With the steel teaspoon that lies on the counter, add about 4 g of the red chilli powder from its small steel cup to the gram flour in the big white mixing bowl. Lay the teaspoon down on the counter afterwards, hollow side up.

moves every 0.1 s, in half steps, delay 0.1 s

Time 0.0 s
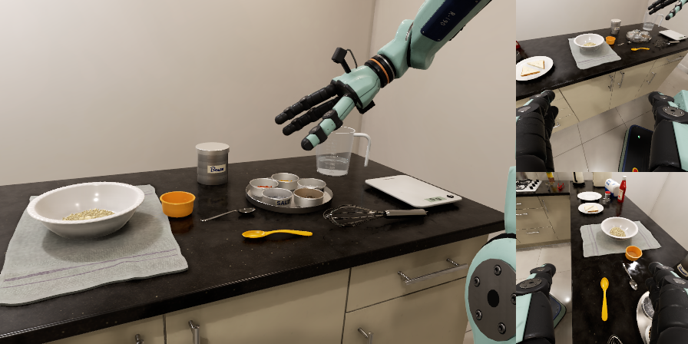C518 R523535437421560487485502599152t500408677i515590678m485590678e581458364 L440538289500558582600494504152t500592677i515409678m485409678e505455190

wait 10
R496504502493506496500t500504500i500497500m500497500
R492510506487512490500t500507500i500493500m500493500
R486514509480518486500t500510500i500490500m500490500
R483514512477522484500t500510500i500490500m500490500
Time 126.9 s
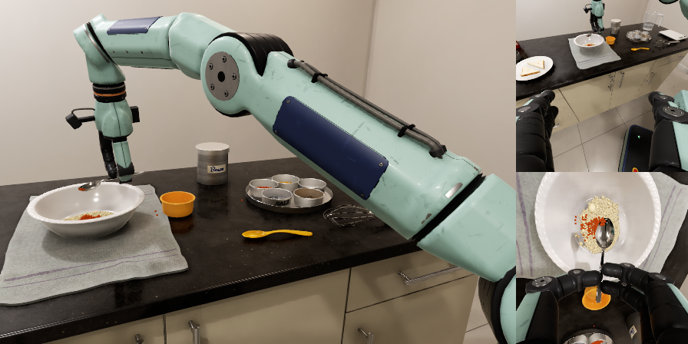C518 R430566451498598519452483586000t500488659i515508660m485508660e499506381 L440538289500558582600494504152t500592677i515409678m485409678e505455190

hold
hold
hold
hold
R500500500
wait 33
R499496499507498496500
R497494497515498490500
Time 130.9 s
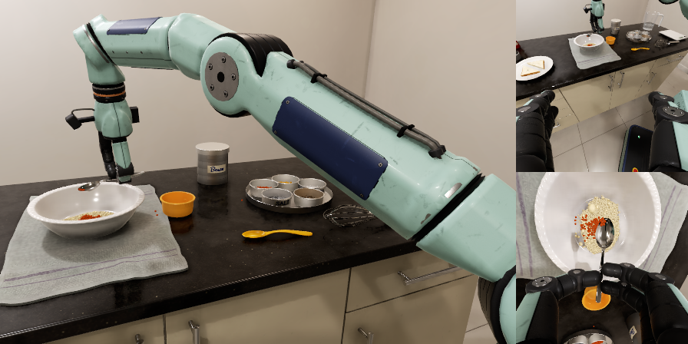C518 R430566451499598519451483586000t500488659i515508660m485508660e499505380 L440538289500558582600494504152t500592677i515409678m485409678e505455190

R494490495522496485500
R494488495526494481500
R494488495529494478500
R491488495532492478500
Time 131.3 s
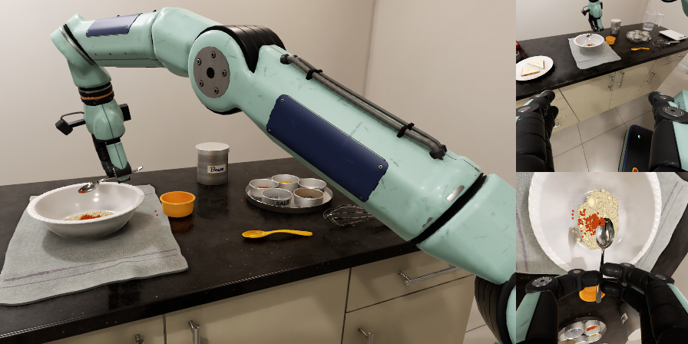C518 R430564451509593535446475580000t500488659i515508660m485508660e494504372 L440538289500558581600494504152t500592677i515409678m485409678e505455190

R490488493532490478500
R488488492530490476500
R488490492529488478500
R487492493528488477500
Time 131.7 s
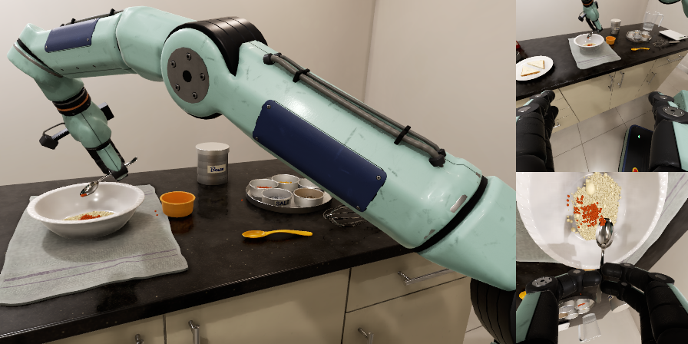C518 R428562450520581555436468570000t500488659i515508660m485508660e488503362 L440538289500558581600494504152t500592677i515409678m485409678e505455190

R488492492528488477500
R487494490528486477500
R487494490526484475500
R487494490526484475500
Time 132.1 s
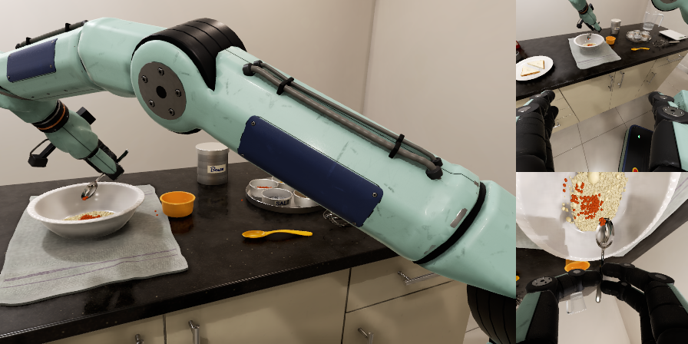C518 R425560449525565572424467556000t500488659i515508660m485508660e483505353 L440538289500558581600494504152t500592677i515409678m485409678e505455190

R486498492526484475500
R486498492523484475500
R486498489522484474500
R486498489520484475500
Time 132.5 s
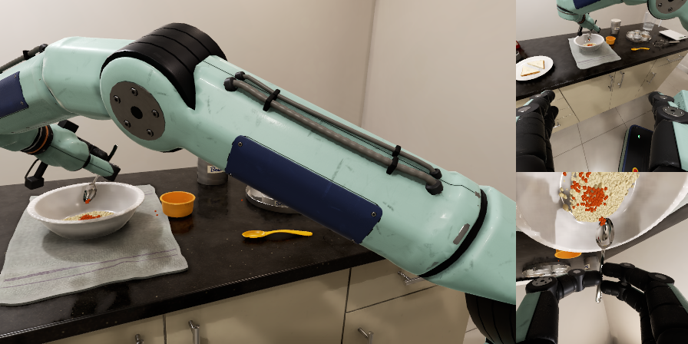C518 R423559448526548584414473543000t500488659i515508660m485508660e480508346 L440538289500558581600494504152t500592677i515409678m485409678e505455190

R491500495514490485500
R500498500504496496500
R520492514496498504500
R540482527489500512500
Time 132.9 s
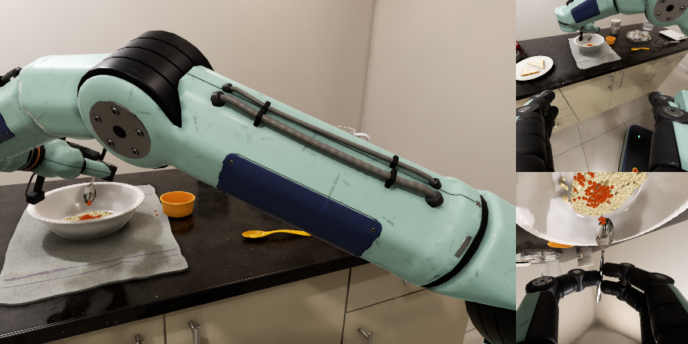C518 R421558447524537590408479534000t500488659i515508660m485508660e479507341 L440538289500558582600494504152t500592677i515409678m485409678e505455190

R561472543482500516500
R574470556477498519500
R581470563472498521500
R584474565468498519500
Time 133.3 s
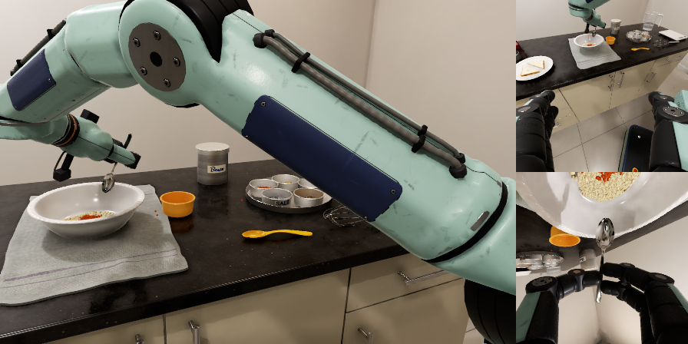C518 R434553456518551584411473536000t500488659i515508660m485508660e493489350 L440538289500558582600494504152t500592677i515409678m485409678e505455190

R586486567465496517500
R584498568464494515500
R579506568464492512500
R576508568464490510500
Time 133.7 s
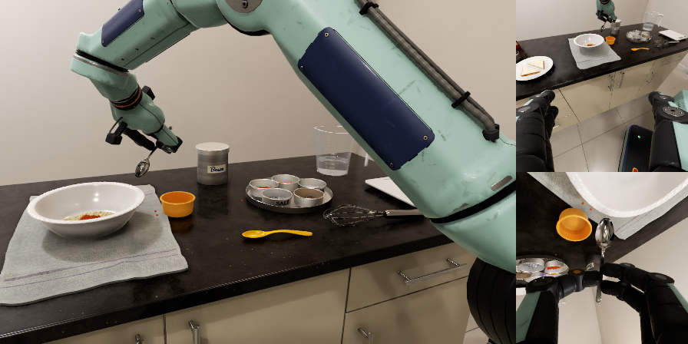C518 R449551468510570571413472540000t500488659i515508660m485508660e507480363 L440538289500558582600494504152t500592677i515409678m485409678e505455190

R571510564463490507500
R568510562463490507500
R566514562465488505500
R567514563468484502500
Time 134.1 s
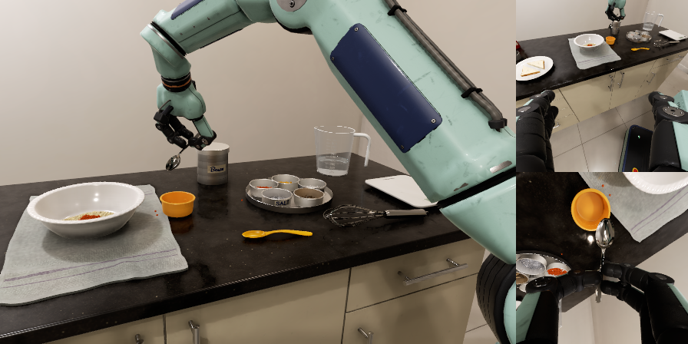C518 R464554481502586551411478541000t500488659i515508660m485508660e521481380 L440538289500558582600494504152t500592677i515409678m485409678e505455190

R568518564475478504500
R573520566487472507500
R573520560499468513500
R565516550505466515500
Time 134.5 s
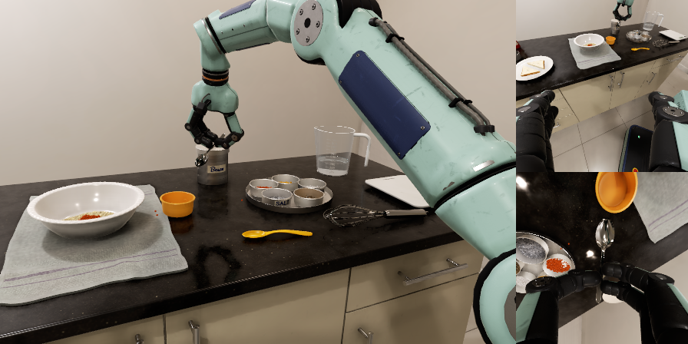C518 R481558496491593535406481528000t500488659i515508660m485508660e534490396 L440538290500558582600494504152t500592677i515409678m485409678e505455190

R558516546509466517500
R555520544512466517500
R556526542510466518500
R555528541509468520500
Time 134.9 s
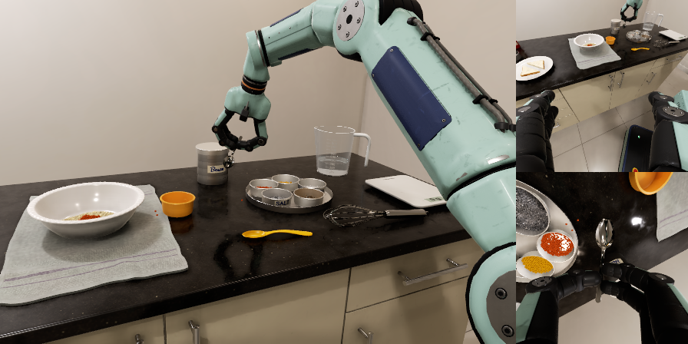C518 R491561505474590535405470506000t500488659i515508660m485508660e546489400 L440538289500558582600494504152t500592677i515409678m485409678e505455190

R552536541509470520500
R548544537508470518500
R538546527506476514500
R525544518505484510500
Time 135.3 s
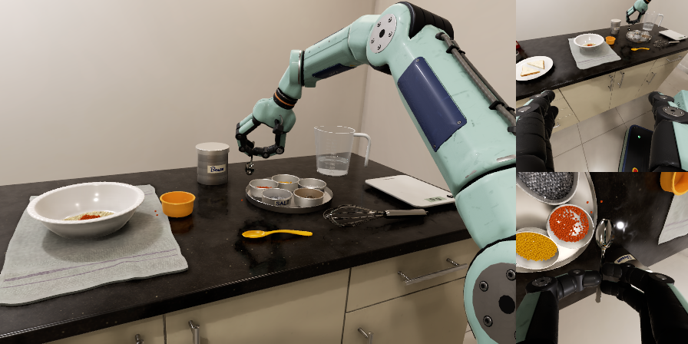C518 R502568513455583533411459482000t500488659i515508660m485508660e561496407 L440538289500558582600494504152t500592677i515409678m485409678e505455190

R510538507503492506500
R503536503
R500530500
R499526499
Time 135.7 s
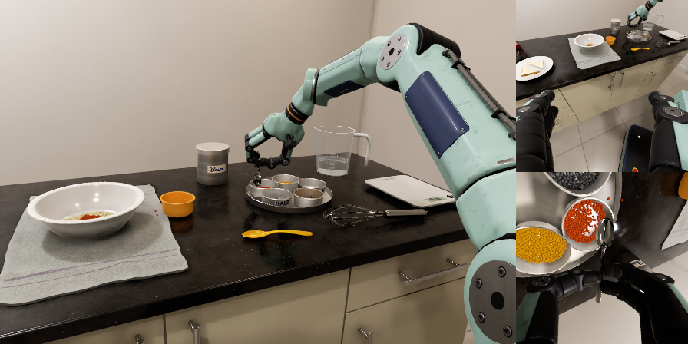C518 R505576516449580531414455475000t500488659i515508660m485508660e566502411 L440538289500558582600494504152t500592677i515409678m485409678e505455190

R500518497
R501510499
hold
R500502500
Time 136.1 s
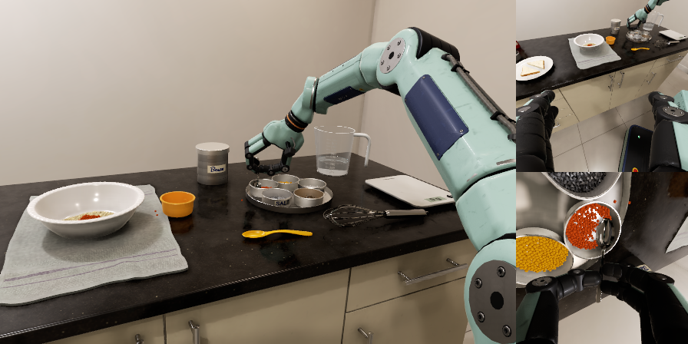C518 R505580516449580531414455475000t500488659i515508660m485508660e566503412 L440538289500558582600494504152t500592677i515409678m485409678e505455190

hold
hold
hold
hold
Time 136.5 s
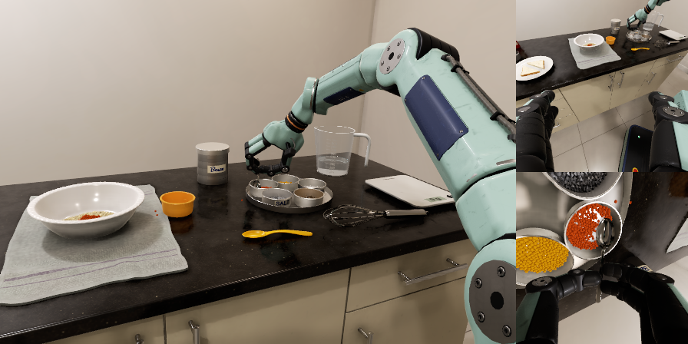C518 R505581516449580531414455475000t500488659i515508660m485508660e566503412 L440538289500558582600494504152t500592677i515409678m485409678e505455190

hold
hold
hold
hold
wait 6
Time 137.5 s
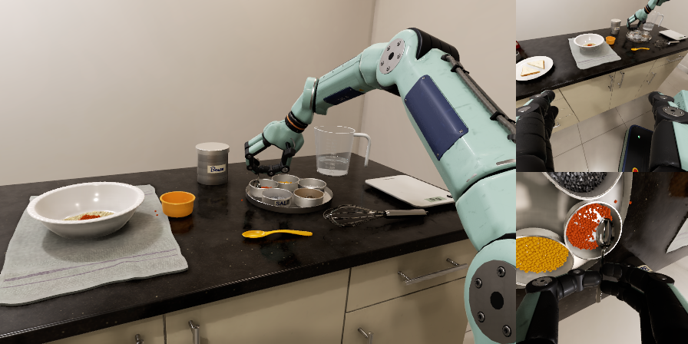C518 R505581516449580531414455475000t500488659i515508660m485508660e566503412 L440538289500558582600494504152t500592677i515409678m485409678e505455190

hold
hold
hold
hold
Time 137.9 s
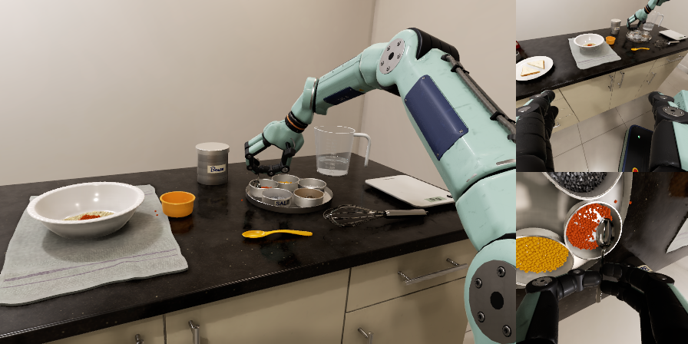C518 R505581516449580531414455475000t500488659i515508660m485508660e566503412 L440538289500558582600494504152t500592677i515409678m485409678e505455190

hold
R504500498
R510500498
R516500498
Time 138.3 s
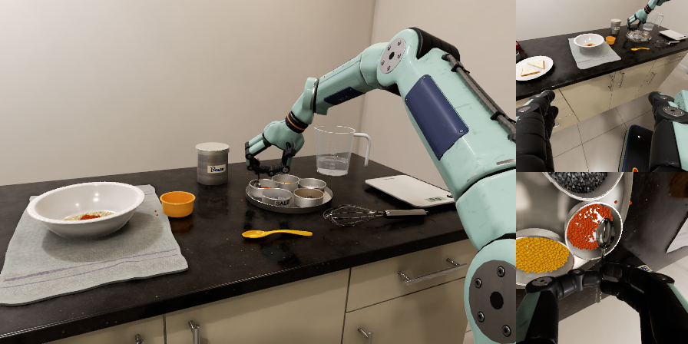C518 R506581516449580531414455475000t500488659i515508660m485508660e566503412 L440538289500558582600494504152t500592677i515409678m485409678e505455190

R521500498
R524500498
R524500498
R524500498498502496500
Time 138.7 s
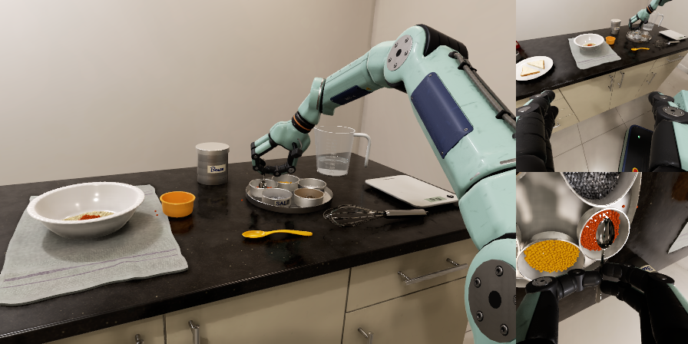C518 R510581515449580531414455475000t500487659i515508660m485508660e569502411 L440538289500558582600494504152t500592677i515409678m485409678e505455190

R521500498500504492500
R514498497499508483500
R510496498499514477500
R503496500499516472500
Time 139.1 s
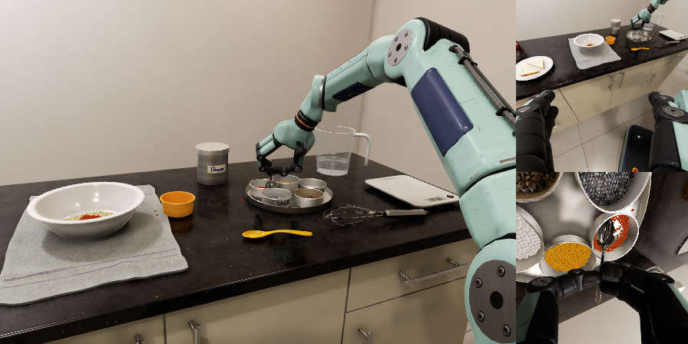C518 R514581515457584533410462479000t500487659i515508660m485508660e568499410 L440538289500558581600494504152t500592677i515409678m485409678e505455190

R500496500499518469500
R496496502499518469500
R496496502500518470500
R496492502499514477500
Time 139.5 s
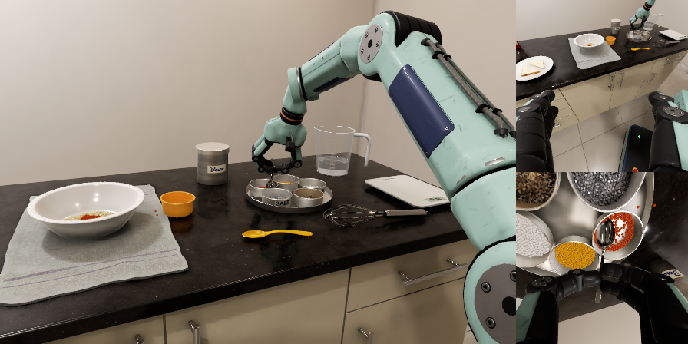C518 R515580515480591536402482491000t500487659i515508660m485508660e556497407 L440538289500558581600494505152t500592677i515409678m485409678e505455190

R494486500
R490486502500494500500
R483492501499482510500
R479498502498474517500
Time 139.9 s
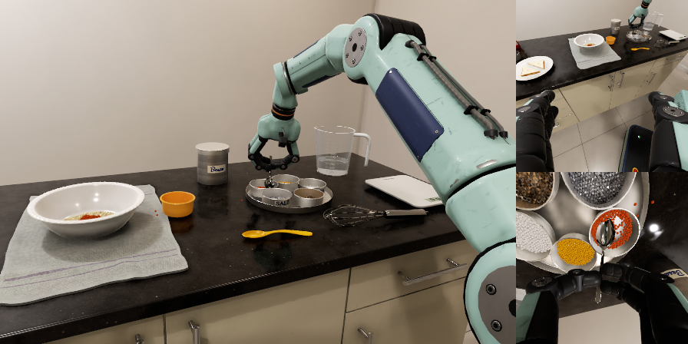C518 R514578515485592536401487492000t500487659i515508660m485508660e550498407 L440538289500558582600494504152t500592677i515409678m485409678e505455190

R479500502498472520500
R479500502498472523500
R477498501498470523500
R477500498495470523500
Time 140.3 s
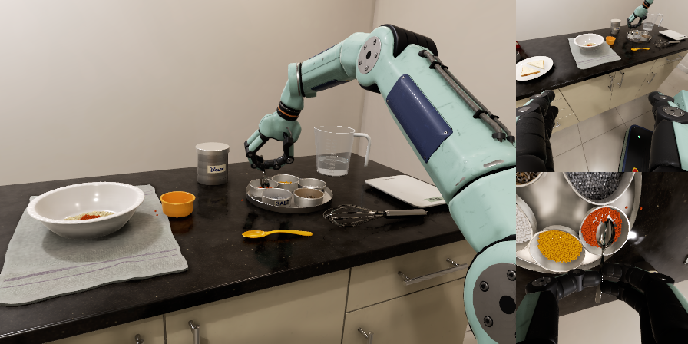C518 R508578515466589529408473473000t500487659i515508660m485508660e557501410 L440538289500558582600494504152t500592677i515409678m485409678e505455190

R476504496494470521500
R476506496494470521500
R477506495495472520500
R486510495496482513500
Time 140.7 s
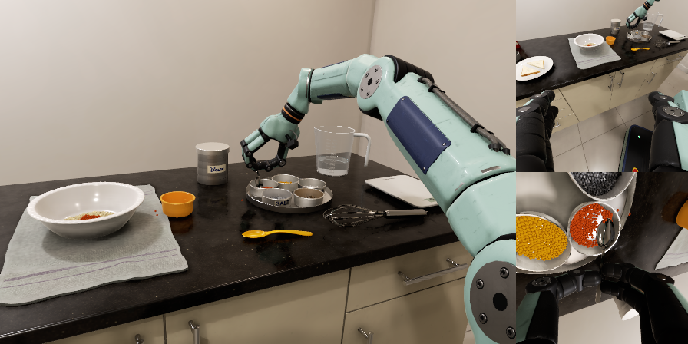C518 R503578514448584516421459455000t500487659i515508660m485508660e560513416 L440538289500558582600494504152t500592677i515409678m485409678e505455190

R493514496497492509500
R497512497499496504500
R500508500
hold
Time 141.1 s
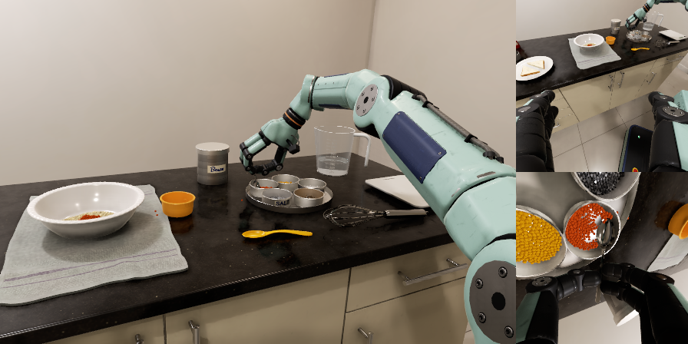C518 R501581514442581511426454451000t500487659i515508660m485508660e560522419 L440538289500558582600494504152t500592677i515409678m485409678e505455190

R500502500
hold
hold
hold
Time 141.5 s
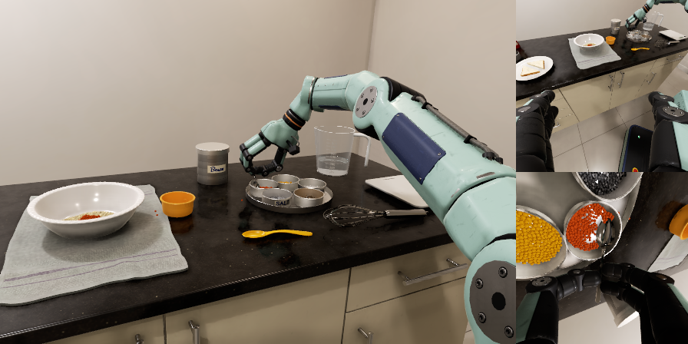C518 R501581514442581511426454451000t500487659i515508660m485508660e560522419 L440538289500558582600494504152t500592677i515409678m485409678e505455190

hold
hold
hold
hold
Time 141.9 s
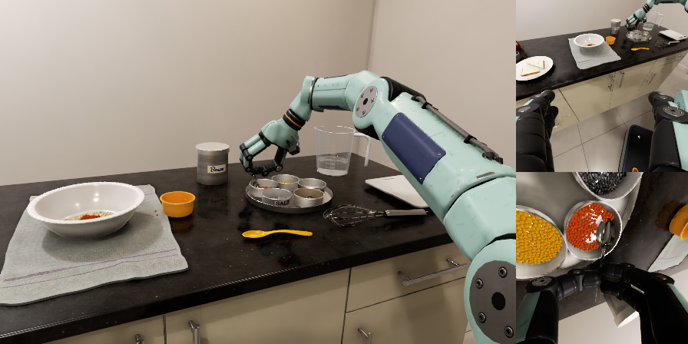C518 R501581514442581511426454451000t500487659i515508660m485508660e560522419 L440538289500558582600494504152t500592677i515409678m485409678e505455190

hold
hold
hold
hold
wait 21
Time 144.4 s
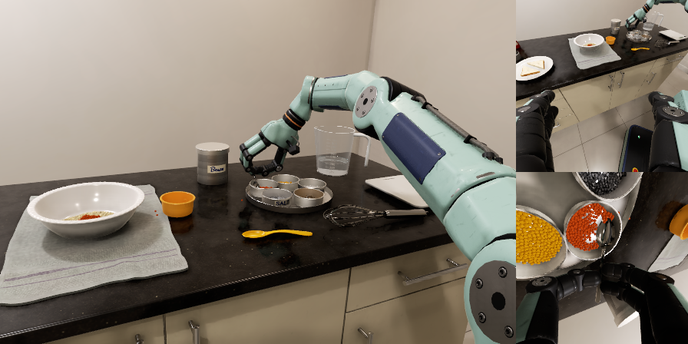C518 R501581514442581511426454451000t500487659i515508660m485508660e560522419 L440538289500558582600494504152t500592677i515409678m485409678e505455190

hold
hold
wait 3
R504500498
R508500497
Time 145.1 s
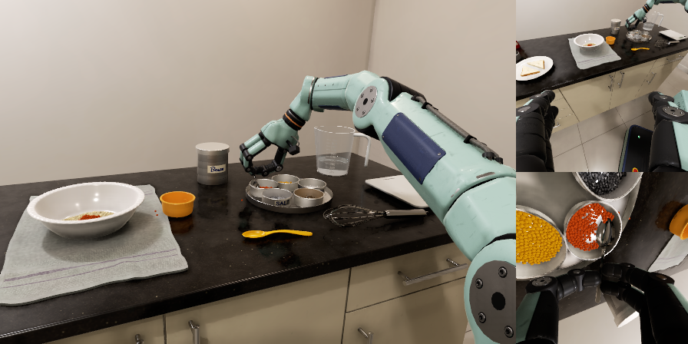C518 R501581514442581511426454451000t500487659i515508660m485508660e560522419 L440538289500558582600494504152t500592677i515409678m485409678e505455190

R517500497
R521500495
R524498498
R526498502
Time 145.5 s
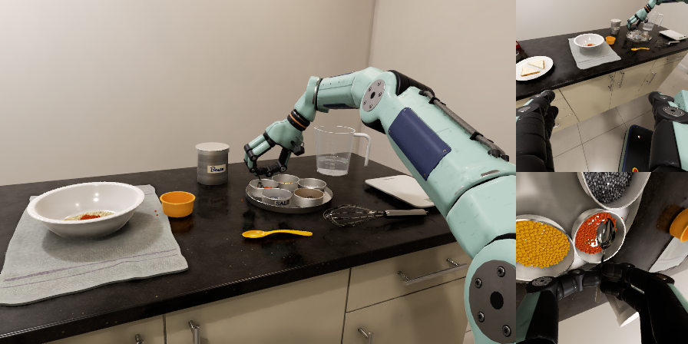C518 R505581513442581511426454451000t500487659i515508660m485508660e563519418 L440538289500558582600494504152t500592677i515409678m485409678e505455190

R523500508501502496500
R520500511503504491500
R513498510502508486500
R509496508505512480500
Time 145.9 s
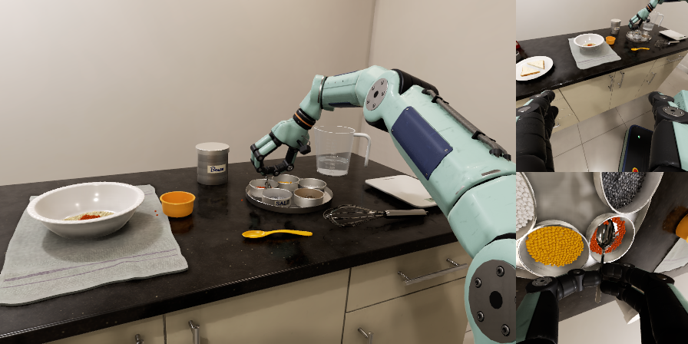C518 R510581515446583513423458452000t500487659i515508660m485508660e564519418 L440538290500558581600494504152t500592677i515409678m485409678e505455190

R502496504508516474500
R499496501509518470500
R497496500509518467500
R497496500510518466500
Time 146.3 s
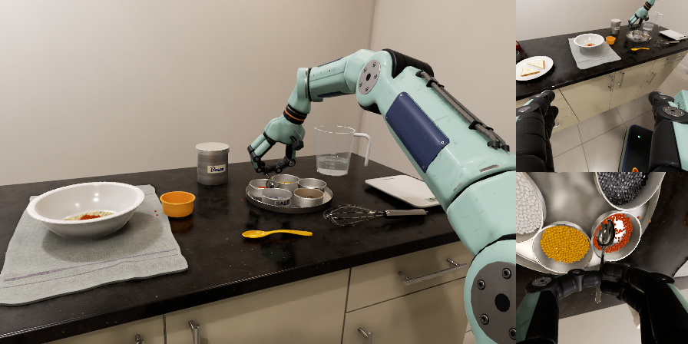C518 R510581516465591523412476460000t500487659i515508660m485508660e559511415 L440538289500558582600494504152t500592677i515409678m485409678e505455190

R496492499509518467500
R496486499510518469500
R496482499509516470500
R496476499506514473500
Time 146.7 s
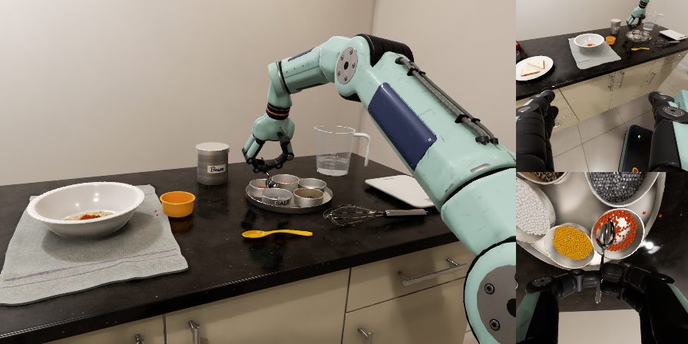C518 R510579516489594532404499471000t500487659i515508660m485508660e548505410 L440538289500558581600494504152t500592677i515409678m485409678e505455190

R494474500505514477500
R493474499504516484500
R500484500497522494500
R510494504490528505500
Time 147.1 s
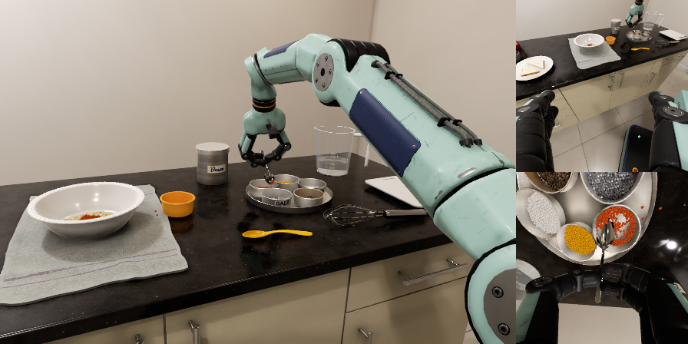C518 R510573516506594535402512484000t500487659i515508660m485508660e538508409 L440538289500558582600494504152t500592677i515409678m485409678e505455190

R520506499488532510500
R522506491489532512500
R522500485490532513500
R521500487492534514500
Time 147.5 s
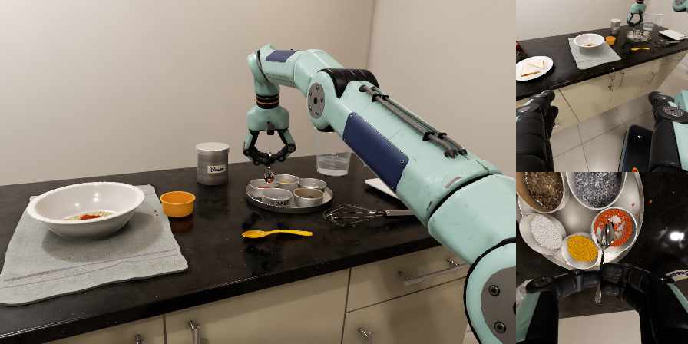C518 R514574515506596527400505504000t500487659i515508660m485508660e538517413 L440538290500558581600494504152t500592677i515409678m485409678e505455190

R521504492492534514500
R520504494493534516500
R517504497496532516500
R514500500496532516500
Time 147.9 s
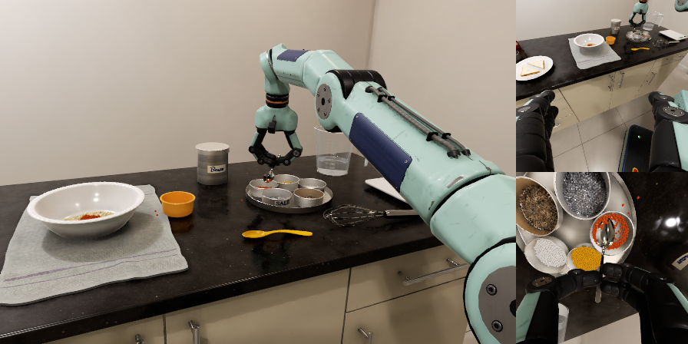C518 R518575514501598521404495529000t500487659i515508660m485508660e541517414 L440538290500558581600494504152t500592677i515409678m485409678e505455190

R513500504496534516500
R509500505498534517500
R503488494499532516500
R495472479498530514500
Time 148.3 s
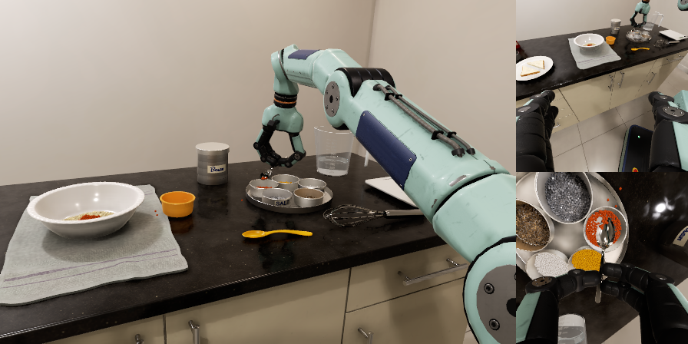C518 R520575514494598520416485551000t500487659i515508660m485508660e545516415 L440538290500558581600494504152t500592677i515409678m485409678e505455190

R481464471498524511500
R469464468496516507500
R459464467495512506500
R455466466493510504500
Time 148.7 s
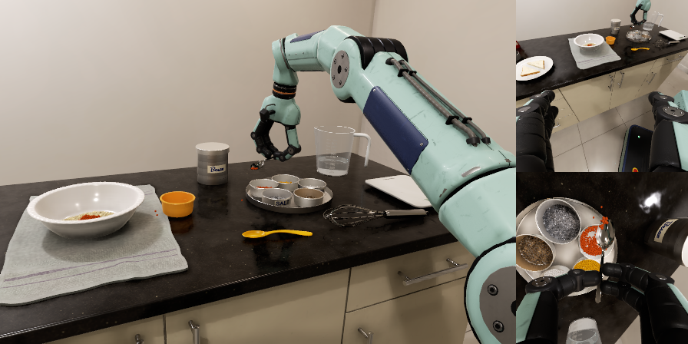C518 R515568508490598519426480564000t500487659i515508660m485508660e546505410 L440538289500558582600494504152t500592677i515409678m485409678e505455190

R449472463492508503500
R444478461492508503500
R442486459492508503500
R439490457492508503500
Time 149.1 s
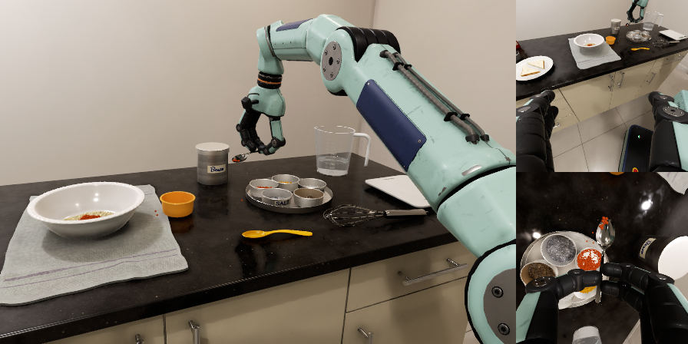C518 R504562500489598515431482570000t500487659i515508660m485508660e541502407 L440538290500558581600494504152t500592677i515409678m485409678e505455190

R436494457493508502500
R432498455493508502500
R431502454493508502500
R431502451493508502500
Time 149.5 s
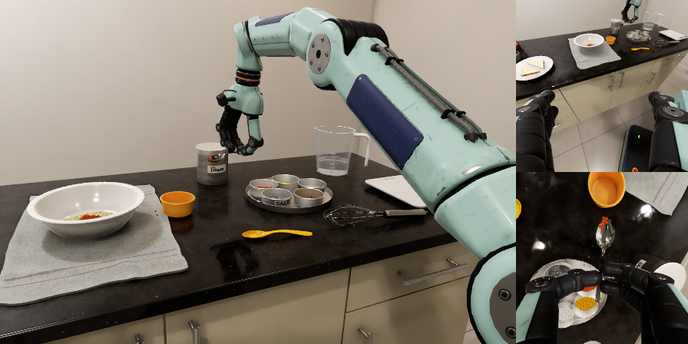C518 R490561491488599510436484575000t500487659i515508660m485508660e535499403 L440538289500558581600494504152t500592677i515409678m485409678e505455190

R428502451493508502500
R425502449493508502500
R422504449493508502500
R423502447493508502500
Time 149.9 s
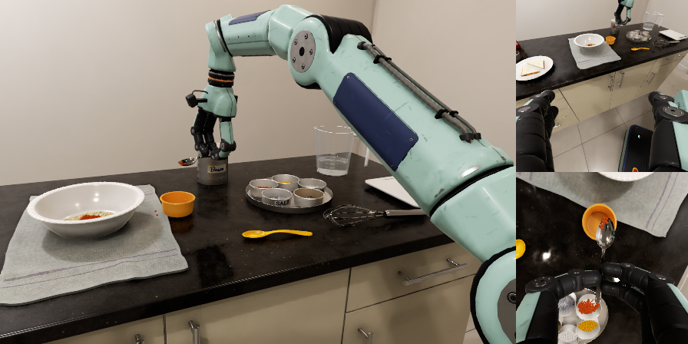C518 R474562480488599506441488580000t500487659i515508660m485508660e528499400 L440538289500558581600494504152t500592677i515409678m485409678e505455190

R422502446493508502500
R418504445494508503500
R416504443497510503500
R416506443501510499500
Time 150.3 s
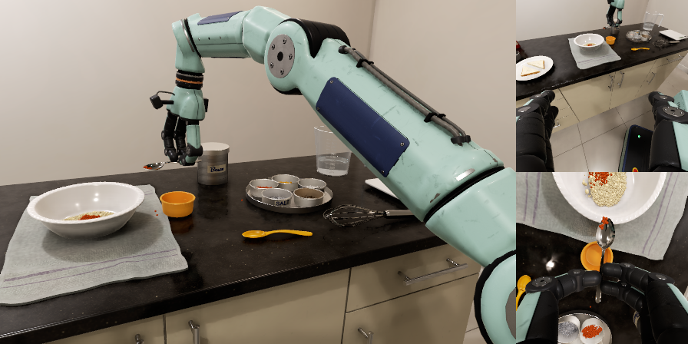C518 R457563469487599503446490584000t500487659i515508660m485508660e520501396 L440538289500558581600494504152t500592677i515409678m485409678e505455190

R418508445508508494500
R419512446514506491500
R428510451515504490500
R436508457515504490500
